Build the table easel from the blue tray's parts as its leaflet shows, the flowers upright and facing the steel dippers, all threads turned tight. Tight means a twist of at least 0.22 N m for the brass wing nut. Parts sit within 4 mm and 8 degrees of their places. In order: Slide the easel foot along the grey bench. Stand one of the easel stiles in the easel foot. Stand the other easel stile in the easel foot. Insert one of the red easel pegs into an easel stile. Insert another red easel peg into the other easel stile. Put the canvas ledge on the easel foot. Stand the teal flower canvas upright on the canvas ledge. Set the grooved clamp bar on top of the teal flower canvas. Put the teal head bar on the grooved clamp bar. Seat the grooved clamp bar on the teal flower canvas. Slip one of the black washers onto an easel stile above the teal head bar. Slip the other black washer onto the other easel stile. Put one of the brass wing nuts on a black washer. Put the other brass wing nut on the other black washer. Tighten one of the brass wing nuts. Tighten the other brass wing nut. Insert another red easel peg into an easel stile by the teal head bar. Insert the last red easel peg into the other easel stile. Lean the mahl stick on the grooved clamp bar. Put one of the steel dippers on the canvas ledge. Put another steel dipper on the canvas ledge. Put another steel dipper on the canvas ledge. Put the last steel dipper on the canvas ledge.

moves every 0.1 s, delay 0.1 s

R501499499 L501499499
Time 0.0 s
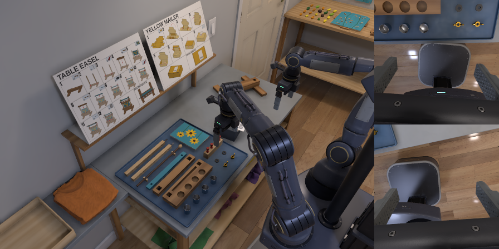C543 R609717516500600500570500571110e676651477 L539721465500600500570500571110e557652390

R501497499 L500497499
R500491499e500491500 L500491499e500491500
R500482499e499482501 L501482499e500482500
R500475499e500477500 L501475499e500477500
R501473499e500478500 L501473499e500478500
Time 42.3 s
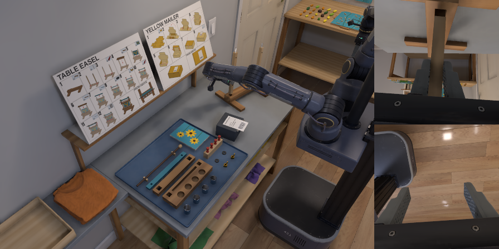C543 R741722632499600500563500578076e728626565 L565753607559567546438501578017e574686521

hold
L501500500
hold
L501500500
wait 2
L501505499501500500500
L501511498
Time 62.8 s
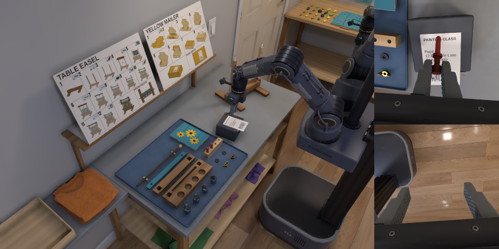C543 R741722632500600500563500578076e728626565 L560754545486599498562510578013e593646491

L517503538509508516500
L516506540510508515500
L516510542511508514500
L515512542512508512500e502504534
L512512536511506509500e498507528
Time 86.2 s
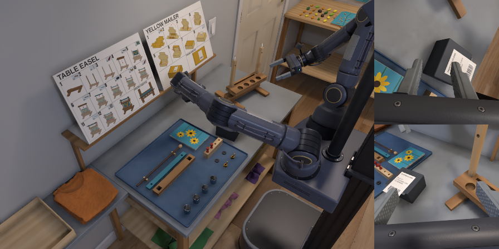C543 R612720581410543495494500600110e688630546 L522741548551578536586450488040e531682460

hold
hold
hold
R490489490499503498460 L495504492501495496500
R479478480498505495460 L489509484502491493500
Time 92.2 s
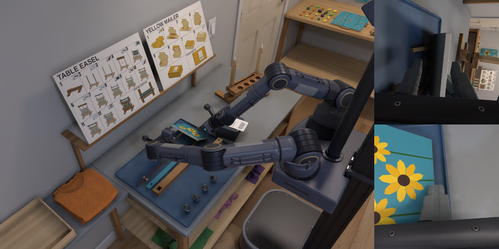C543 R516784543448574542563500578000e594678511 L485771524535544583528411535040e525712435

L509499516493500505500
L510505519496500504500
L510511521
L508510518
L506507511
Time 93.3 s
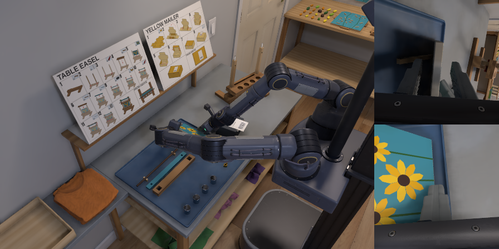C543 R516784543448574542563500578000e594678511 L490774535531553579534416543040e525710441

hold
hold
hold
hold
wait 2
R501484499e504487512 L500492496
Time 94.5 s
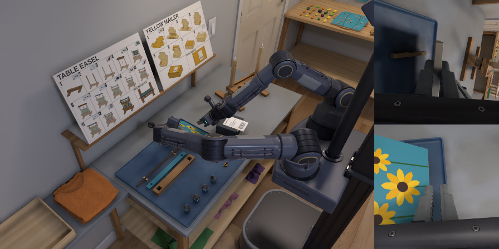C543 R516766543448574542562500578023e601662518 L489763532531553579534417543009e525701437

R509452503503500502540 L503473504499505505500
R511453505504501503540 L506478508499508508500
R514455507505501504540 L509480511500509509500
R518455509505501504536 L512479513500509508500
R522457510506501505500 L517477513500509506500
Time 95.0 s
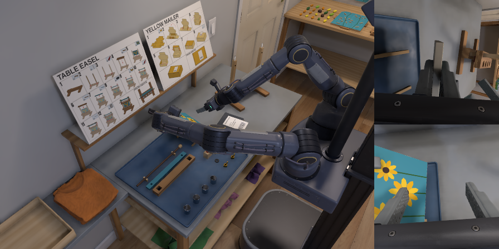C543 R522741545444568547563498578095e615647518 L491751536534558574548421539009e526693441

R524458511507501506500e530475496 L521477515501510505500
R527461512507501506500e530477496 L521479513501509504500
R530463513507501506500e532479496 L521483512500509503500
R533466513507501506500e533480496 L523483513500510505500
R535469513507502506500e533483500 L525483515500511506500
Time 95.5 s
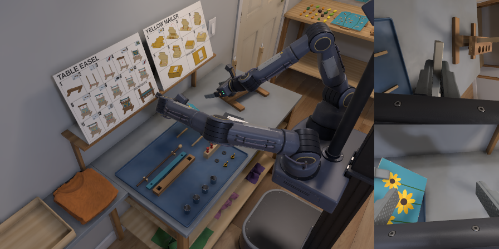C543 R535721551438556555564495577109e632634515 L501741543541560568560426529009e528686445

R537472513507502506500 L522486514499509506500
R539474513506501506500 L516490511499507505500
R541477513504501505500 L509494506
R543478513503502505500
R543481512502501504500
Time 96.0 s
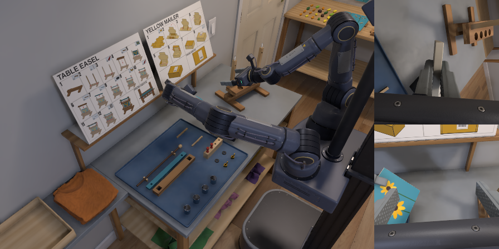C543 R555707558434544561566494575109e653627521 L509736548544564563569431522009e529683449

R544483511501501504500 L501499500
R545487510499500503500
R545489509497499502500
R544492508495498501500
R542496506494497500500
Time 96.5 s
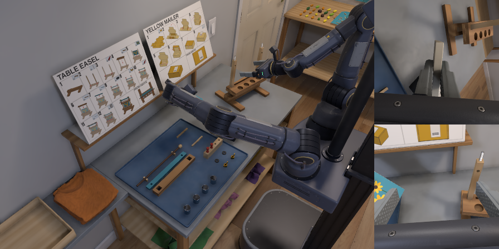C543 R578700563432541560566499575109e681627537 L509736548544564563569431522009e529683449

R535500504493496499500
R529504503492495498500
R526510503491492497500e546528529
R524516503491489497500
R519523504492486497500
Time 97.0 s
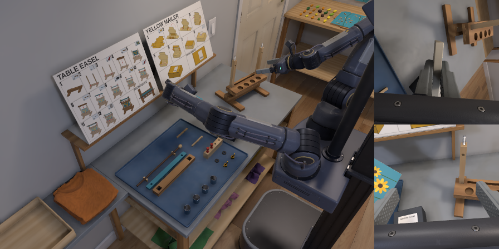C543 R594702565427551546557508582109e708640553 L509736548544564563569431522009e529683449

R513528505495485498500
R506530507498486499500e506507506
R503531507500487499500
R501532509501488500500
R500533510502489500500e502535547
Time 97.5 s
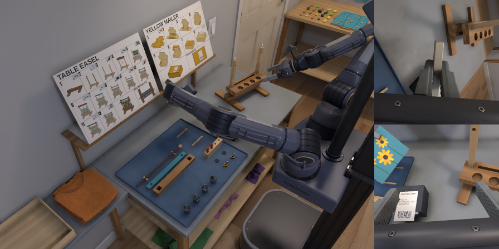C543 R598718568420555523535512593109e714648561 L509736548544564563569431522009e529683449

R499533511503490500500
R498537514504491500500
R497541515505491501500e504562543
R496542516504493501500e506570537
R496541516503495500500e506568527
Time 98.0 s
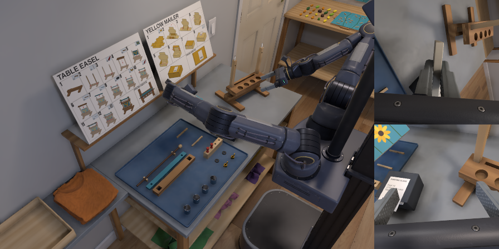C543 R597737575415552512517506598109e717678585 L509736548544564563569431522009e529683449

R497536514503497500500e504556517
R498528511502498500500e501542509
R499515506e500524504
R500505502
hold
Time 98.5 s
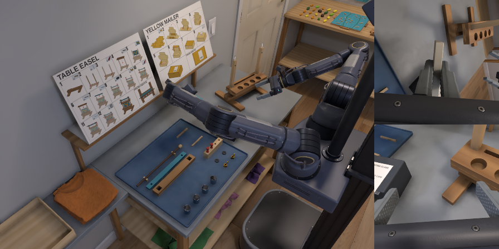C543 R595752581415551509513503599109e718698590 L510736548544564563569431522009e529683449

hold
hold
hold
R500499498 L500499498
hold
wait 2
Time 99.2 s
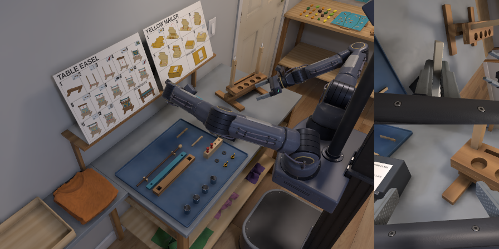C543 R595752581415552510513503599109e718698590 L509736548544564563569431522009e529683449

hold
B500493500
B500480500
B500465501
L504499503 B500453501
B500445501
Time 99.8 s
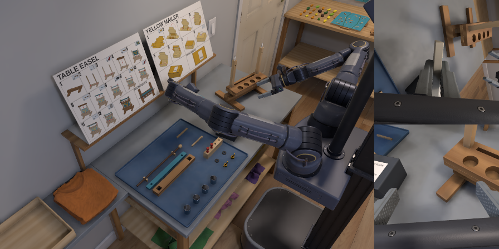C543 R601752588415552510513503599109e726698600 L515736555544564563569431522009e537683459

B500439501
B500439501
B500443500
B501451500
B501463500
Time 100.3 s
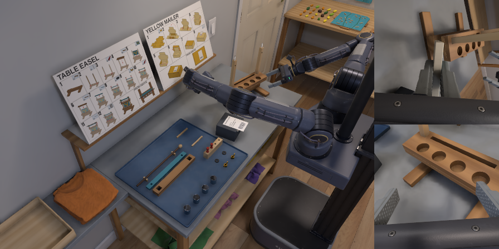C543 R620752612415552509513503599109e744698623 L534736579544564563569431522009e556683482

B500478501
hold
hold
hold
hold
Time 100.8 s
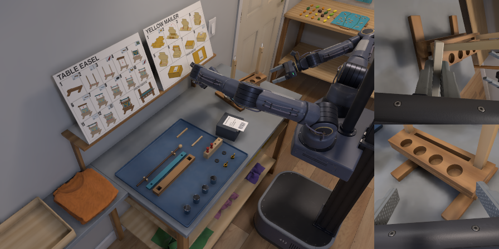C543 R624752618415552509512503599109e747698628 L538736584544564563569431522009e559683486

hold
R501499499
hold
hold
hold
R498497505502502495500 L511497497500505503500
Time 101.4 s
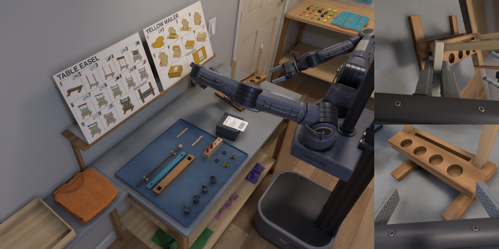C543 R624752618415552509512503599109e747698628 L539736585544564563569431522009e559683486

R496495510504504490500 L522495495500510506500
R496494511505504487500 L532492495499514508500
R500496510505504486500 L536491496499515507500
R503497510505503485500 L533491498498512506500
R506498510505501485500 L527492501498510505500
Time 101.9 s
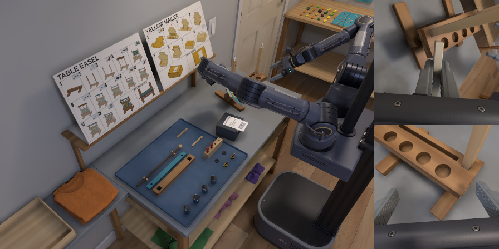C543 R623750624429568519518492598109e733675628 L553733583548570552580440507009e562675485

R508497511505498485500e474450482 L529490507498511506500
R510497511504496486500e482462482 L533488512498513508500
R510496510503495489500e490475486 L537487518498515511500
R510498508501493492500e498487490 L535488520499515512500
R513498509500490494500e507495493 L534488522499515512500
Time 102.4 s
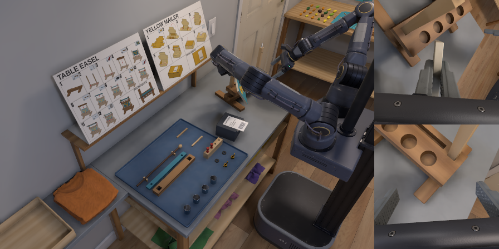C543 R628749629444581519508483598109e726658620 L570727591547580538588454489009e567668494

R515497511499487495500e519507498 L533490522500515511500
R517497511498486498500 L532491522500515511500
R517498509496485501500 L531492522500515511500
R517498508495485504500 L531492523501516511500
R516497507494486507500 L530495523501516511500
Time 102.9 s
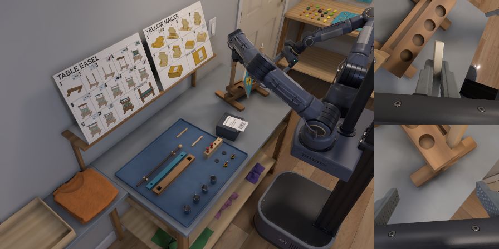C543 R636748635443582500483488598109e741671622 L587723603538589526589472464009e575664509

R516497507494488509500 L529497524501517511500
R515497507494490511500 L527498526501517510500
R514497506493493512500 L522501527502516510500
R513497505493495513500 L517504529502516510500
R512496505493498514500 L510507528502515509500
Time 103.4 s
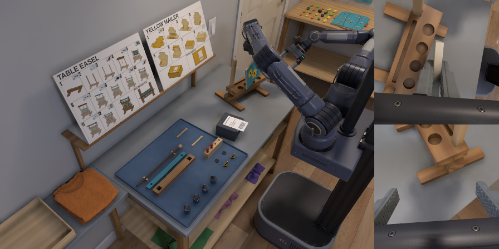C543 R644746639429568481469495595109e757698620 L599723617528594518577489437009e585666528

R510496505493501514500 L503508526501513507500
R510496504493503514500e516530486 L497510523501510506500
R509496504494505513500e513520486 L493511521501508505500
R509497504495505510500e513514486 L490511519501507505500
R509498504496505508500e510512488 L489510517501506504500
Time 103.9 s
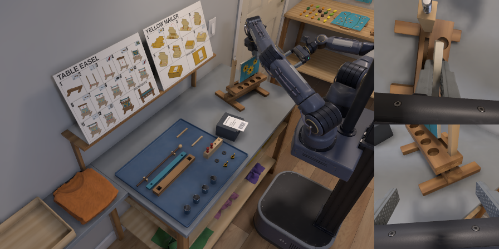C543 R649745642414547479476499597109e766712613 L598729630521597515564498424009e595677543

R506499502498503505500e504507494 L493506510
Re501504498 L497502503500501501500
hold
hold
R500499499 L500508496501500501500
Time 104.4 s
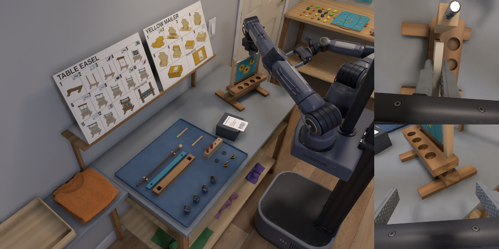C543 R651745643412543480478500598109e767714610 L596731633519597514562499422009e599681548

L500517494502501501500
L500518494
L500510497
L501505498
hold
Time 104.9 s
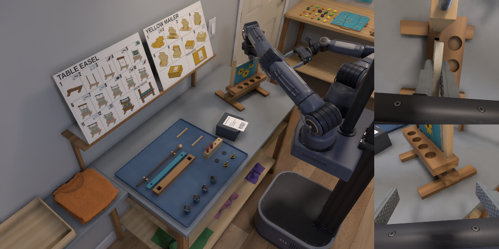C543 R651745643412543480478500598109e767714611 L596737632518597516561501421009e595680545

hold
hold
L500505498
L500509498500500499521
hold
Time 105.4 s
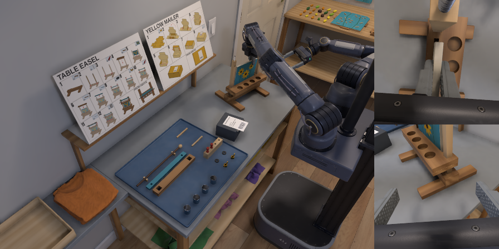C543 R651745643412543480478500598109e767714611 L596739632518597515561501421010e595681545

hold
L500502498
hold
hold
hold
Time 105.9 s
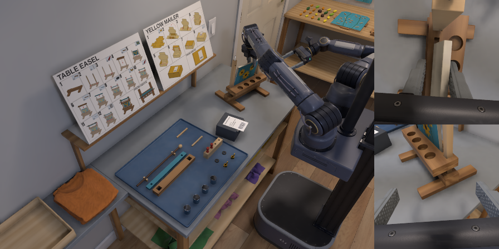C543 R651745643412543480478500598109e767714611 L596740632519597515562501421030e594681545

hold
L497485496
L495472494500500500517
L494470493
L495478490
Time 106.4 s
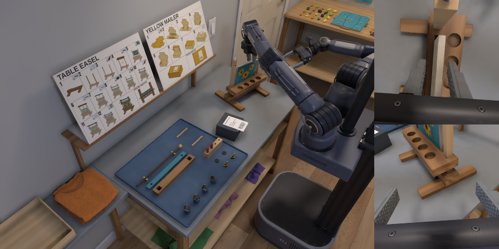C543 R651745643412543480478500598109e767714611 L594732630519597515562500421030e595678544

L492485479500501501500e484486481
L489490465499502502500
L485494453499502502500
L482497446498502502500
L479499443497502502500
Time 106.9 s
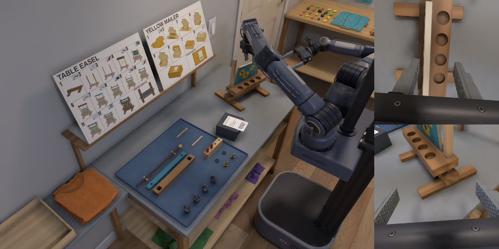C543 R651745643412543480478500598109e767714611 L587727612516598514559501420047e583667526

L478501445
L479502452498501501500
L479503457497500501500
L482504466
L482505469498499501500e492498477
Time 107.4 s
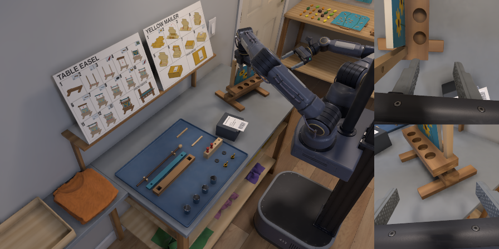C543 R651745643412543480478500598109e767714611 L576729589514599510559500419047e576659506

L478508464498499501500
L472511457498498501500
L466514454498497501500
L465515455499496500500
L464517457499496500500
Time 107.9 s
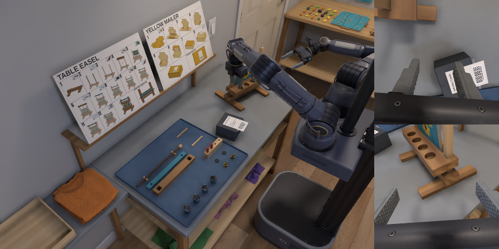C543 R651745643412543480478500598109e767714611 L561735569512599507562498422047e573658490

L464518456499496500500
L463519457500496500500
L464519458500495499500e492510474
L464520458501495499500e492513475
L464520457501496499500e493513476
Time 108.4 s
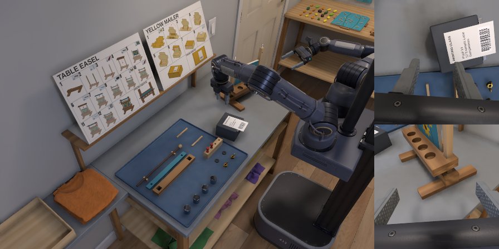C543 R651745643412543480478500598109e767714611 L542745547513599508568497427047e569662476

L465518457501496500500e494512477
L467518458501496499500
L467519456502496499500
L467518455502497499500
L468516456502497499500
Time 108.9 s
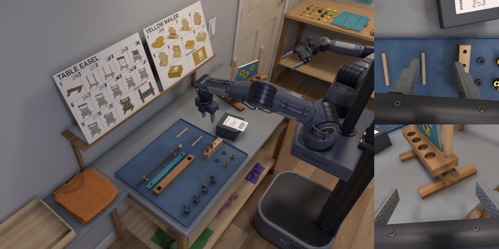C543 R650745643412543480478500598109e767714611 L523755525514598512573498432047e566669465

L469517456502497499500
L469517455502497499500
L470516454503498499500
L470516452503498499500
L471516453503498499500
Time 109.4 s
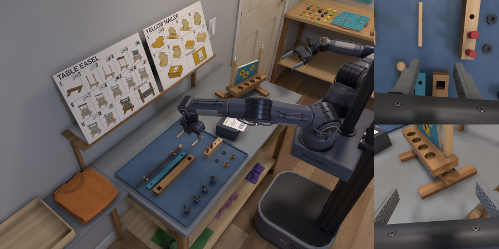C543 R650745642412543480478500598109e767714611 L507764501516597517576499435047e563681457

L473515455502498499500
L476515457502498500500
L481513465502498500500
L487511474
L493505487
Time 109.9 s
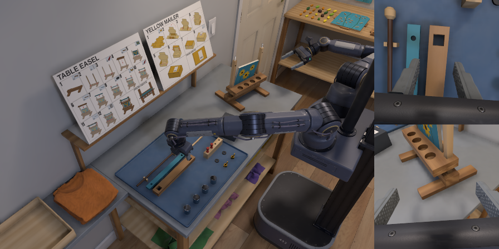C543 R650745642412543480478500598109e767714611 L495771482517596522578500437047e559695455

L498501495500500500500
hold
hold
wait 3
L500499501
hold
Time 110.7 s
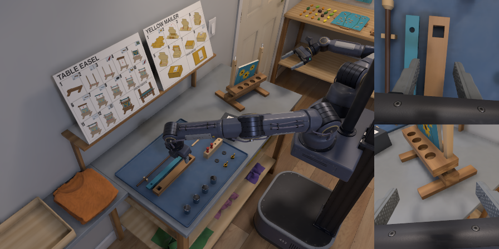C543 R650745642412543480478500598109e767714611 L494772481517596522578500437047e559696455

hold
hold
L502510499
L502521498
L502527498
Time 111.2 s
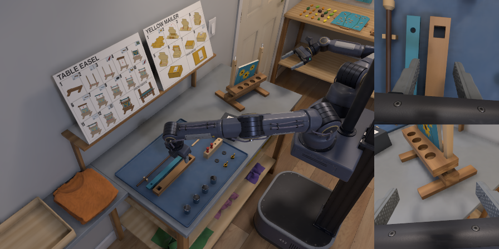C543 R650745642412543480478500598109e767714611 L494775481517596521578500437047e559698456

L501525499
L501522500
L501520500
L500511500
L500504499
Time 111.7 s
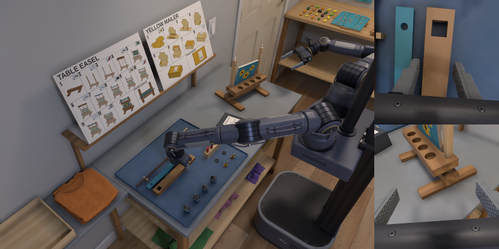C543 R650745642412543480478500598109e767714611 L495787481517596522578500437047e558705457

hold
L501499500500499500460
L501499500500499500460e501501498
L501499500500500500460e501501499
Le501502499
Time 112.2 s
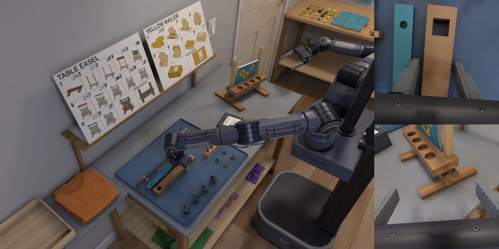C543 R650745642412543480478500598109e767714611 L494787481517596522578500438042e558706456

L501499499500500500464
hold
hold
L500499500
hold
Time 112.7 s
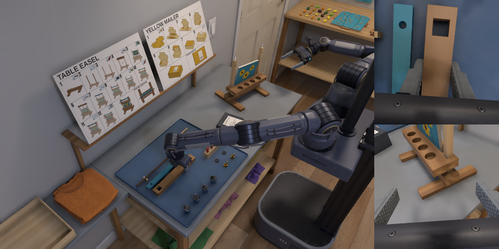C543 R650745642412543480478500598109e767714611 L494787480517596522578500438036e558706456

hold
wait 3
L501483499
L501469499
L501466500
L504472503500501500500
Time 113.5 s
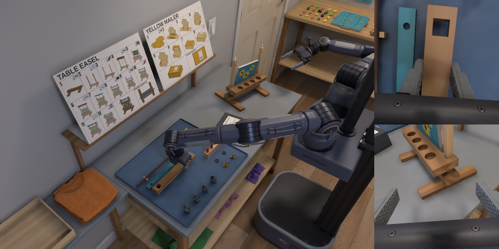C543 R650745642412543480478500598109e767714611 L494779480517596522578500438036e559700455

L509477512500502499500
L516479522499503498500
L524479532499503498500
L529477539499504498500
L531476542500504499500
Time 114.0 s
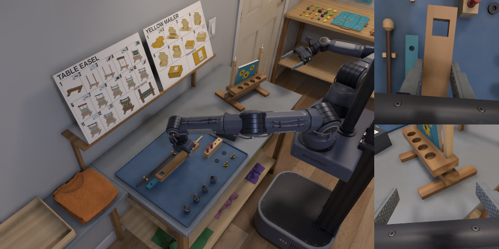C543 R650745642412543480478500598109e767714611 L502768491520596520576498435036e561686455

L530476542500504499500e506476506
L530476542499503499500e506478508
L529478542499503500500
L528478543500502502500
L525480538500501502500
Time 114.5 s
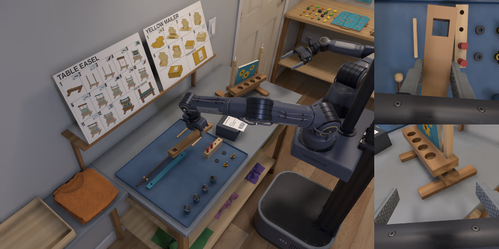C543 R650745642412543480478500598109e767714611 L518756514522596517571496430036e565673460

L521483531500500502500
L518486525500499502500
L520486526501499501500
L526483532502500501500
L530482536502501500500
